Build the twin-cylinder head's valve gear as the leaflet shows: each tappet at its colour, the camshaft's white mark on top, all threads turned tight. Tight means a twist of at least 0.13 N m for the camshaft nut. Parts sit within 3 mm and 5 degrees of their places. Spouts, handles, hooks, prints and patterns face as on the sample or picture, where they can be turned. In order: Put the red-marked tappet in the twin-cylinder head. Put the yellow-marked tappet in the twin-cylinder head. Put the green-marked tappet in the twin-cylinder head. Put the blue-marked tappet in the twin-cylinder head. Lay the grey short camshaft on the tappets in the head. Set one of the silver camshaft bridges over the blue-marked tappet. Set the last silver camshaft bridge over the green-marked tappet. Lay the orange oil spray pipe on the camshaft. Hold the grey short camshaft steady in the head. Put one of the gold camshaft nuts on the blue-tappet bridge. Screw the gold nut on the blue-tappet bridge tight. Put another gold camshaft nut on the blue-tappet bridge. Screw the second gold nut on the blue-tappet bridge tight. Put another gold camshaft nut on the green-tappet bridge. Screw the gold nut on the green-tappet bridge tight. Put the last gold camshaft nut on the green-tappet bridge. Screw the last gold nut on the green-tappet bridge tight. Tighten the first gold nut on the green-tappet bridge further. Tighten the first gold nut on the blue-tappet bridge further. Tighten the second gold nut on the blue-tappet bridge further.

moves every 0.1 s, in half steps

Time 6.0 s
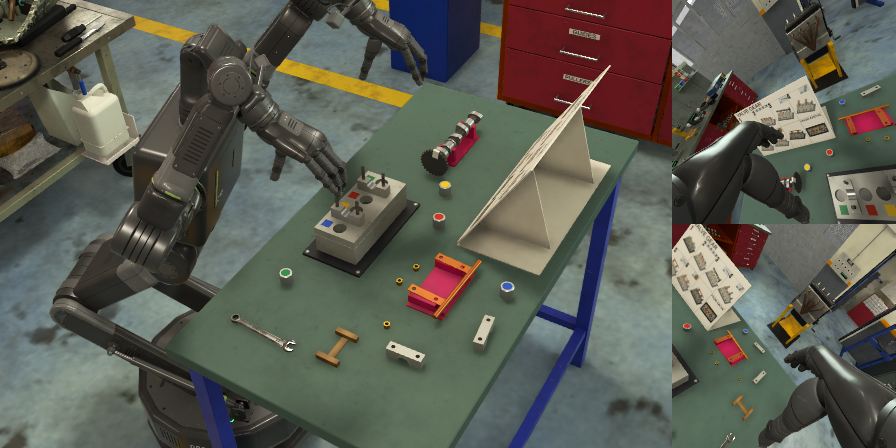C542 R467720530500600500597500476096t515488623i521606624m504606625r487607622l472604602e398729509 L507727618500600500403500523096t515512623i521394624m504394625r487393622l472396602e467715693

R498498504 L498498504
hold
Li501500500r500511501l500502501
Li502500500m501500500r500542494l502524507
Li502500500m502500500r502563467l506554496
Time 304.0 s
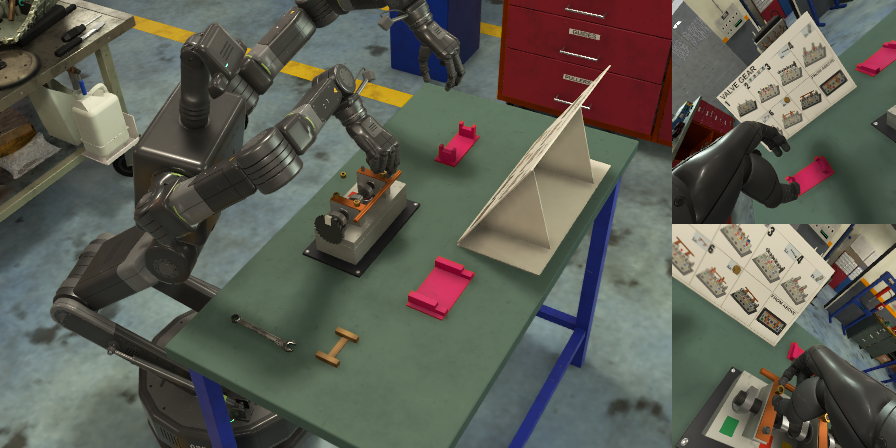C542 R500781610500600500587500450007t515531624i516562625m506545564r490542557l478541551e447727549 L536764669500600500418500558046t514484625i524424625m506423625r490460566l479461559e466744736

R498498498500386500500m500500504
R496498498500386500500m500500504e484560410
R496498498500390500500i500501500r500501503l500500503
R498500498502396500500m500500502r500500502
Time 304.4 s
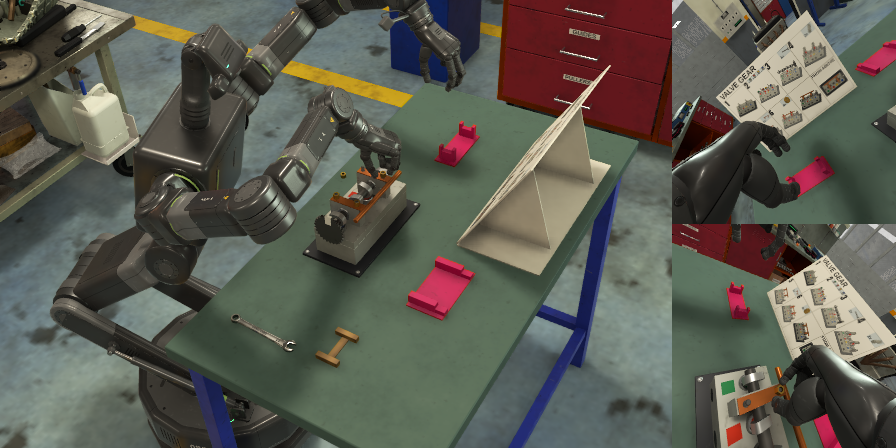C542 R500781610500600499595500530009t515530624i515564625m506544569r490541563l478539557e444740530 L536764669500600500418500558046t514484625i524424625m506423625r490460566l479461559e466744736

R500500500502400502500m500500502r500500502l501500502
R500498500500400500500m500500502r500500502e531592489
R500498500500398500500m500500502r500500502l501500501e543600510
R498502498500394502500m500500502
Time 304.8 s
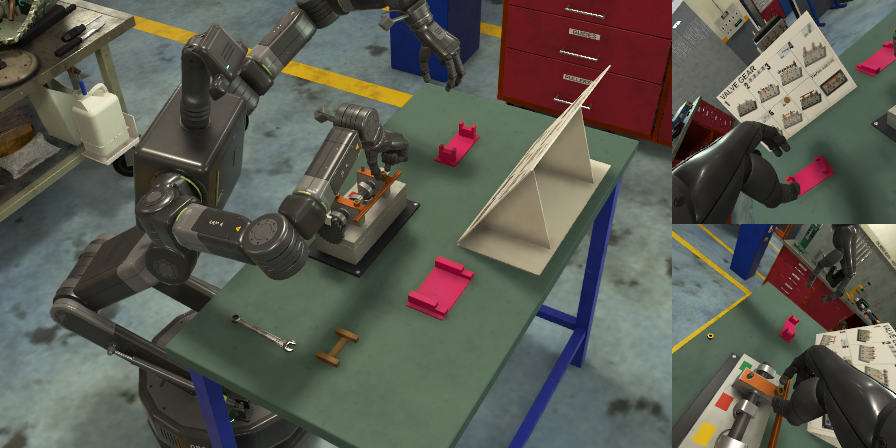C542 R500781610500600500551501586009t515530624i515565625m506544571r490541565l479539559e449758527 L536764669500600500418500558046t514484625i524424625m506423625r490460566l479461559e466744736

R498500498500396500500m500500502
R496498500502406500500m500500502
R496498500502424500500m500500502
R498498500500456498500m500500502
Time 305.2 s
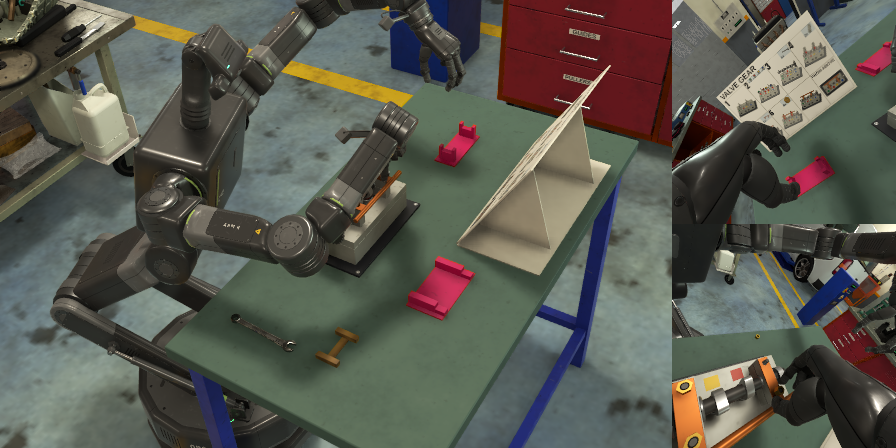C542 R500781610499600500486499599009t515530624i515565625m506544573r490541566l479539559e457765537 L536764669500600500418500558046t514484625i524424625m506423625r490460566l479461559e466744736

hold
hold
hold
hold
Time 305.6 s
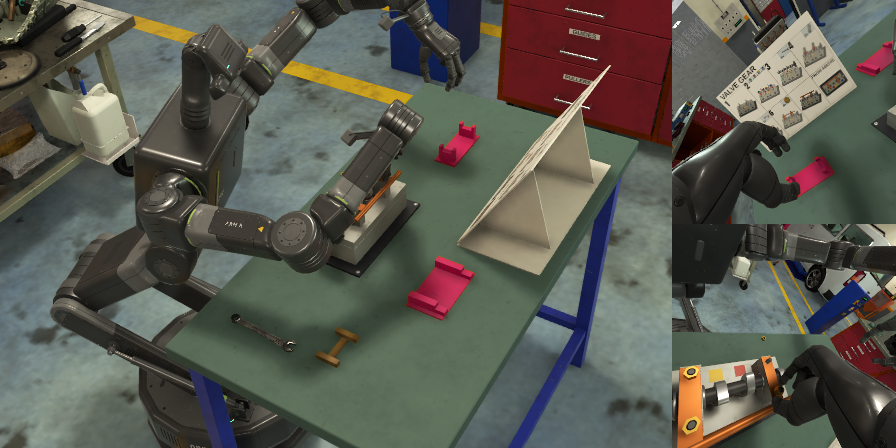C542 R500782610500600500479500598009t515530624i515565625m506544574r490541566l479539559e458765539 L536764669500600500418500558046t514484625i524424625m506423625r490460566l479461559e466744736

Rt500499500i500501500
R496498500500502500500t500504500i500496500
R496498498500504500500
R498498498500506500500
R498498498500510500500t500503500i500496500
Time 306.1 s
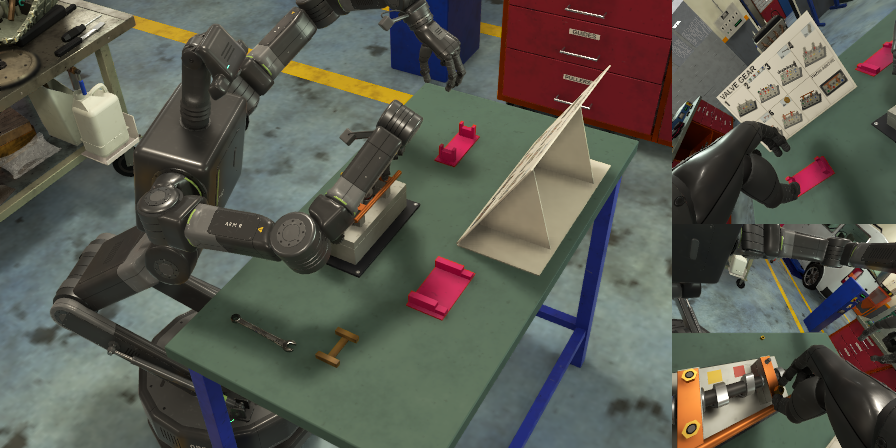C542 R500782610500600500483500599004t515533624i515561625m506544574r490541566l479539559e458765538 L536764669500600500418500558046t514484625i524424625m506423625r490460566l479461559e466744736

R496498498500520500500i500497499
R496498498500532500500t501507498i501493498m500500497r500500498l500500498e484492475
R498498498500552500500t502512496i502489496r500500497
R498498498500572500500t502512496i502489496m500500497l500500497
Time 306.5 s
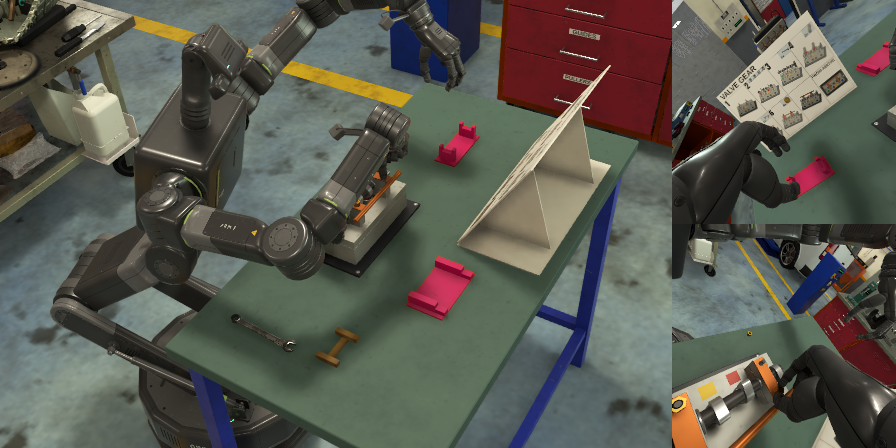C542 R500782610499600500513501599001t515535624i516558625m506544572r490540564l479539557e455764533 L536764669500600500418500558046t514484625i524424625m506423625r490460566l479461559e466744736

R496498498500590498500t501513496i502488496m500500497r500500497
R496498498500602498500m500500497r500500497l501501498e463452465
R496496498500606500500t503511496m500500497l501501498
R496496498502604500500m500500497r499500497l500501498
